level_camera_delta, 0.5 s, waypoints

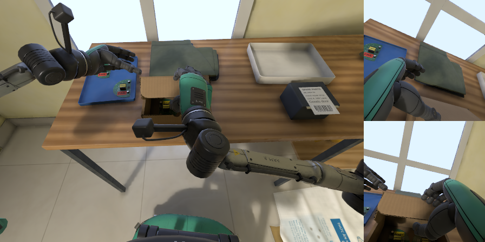R -20 311 310, -34 69 64, 24 -60 77, 50, tips 15 14 124, 21 79 126, 4 79 125, -12 79 121, -27 82 109. L -148 310 425, 83 51 24, 37 -17 -91, 90, tips 15 6 125, 21 -99 125, 4 -100 126, -13 -100 122, -28 -99 105. Base. Head 6 47. Camera 1263, -1 82 57, 100 1 0

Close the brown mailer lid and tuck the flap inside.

R500503500502499496499t500500500i500500500m500500500r500500501l500500500 L582502525470532511500t500500500i500500500m500500500r500500500l500500500 B500500499
